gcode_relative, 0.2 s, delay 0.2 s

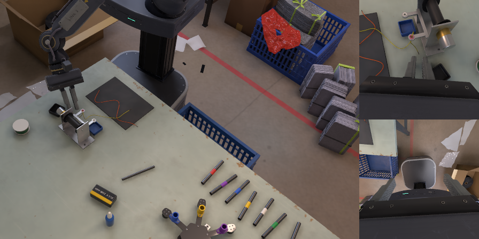R 352 -32 1030, 0 0 -100, 0 -100 0, 110. L 647 160 825, 33 57 -76, 87 -50 0, 13. Camera 1231 783 1882, -57 -23 -79, -52 84 13

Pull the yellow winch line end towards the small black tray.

T2 G91 G1 X-6.5 Y-11.6 Z29.1 A0.0 B0.0 C0.0 S28.1
